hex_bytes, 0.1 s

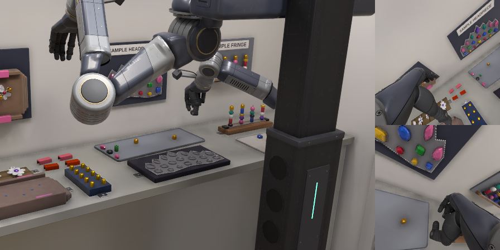R 42 526 1737, -1 100 5, -30 -5 95, 13, tips 17 27 106, 17 67 108, 7 43 74, -10 40 66, -22 39 59. L -285 285 1377, 0 100 0, 57 0 -82, 96, tips 15 12 123, 21 -106 124, 4 -106 125, -13 -107 122, -28 -104 102. Base. Camera 1434, 2 31 95, 100 -6 0

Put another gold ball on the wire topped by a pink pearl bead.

91D7E782880580D6BBDCE800800800800800800800800800800800800800800800800800800800800800000800800800800800800800800800800800800800800800800800800
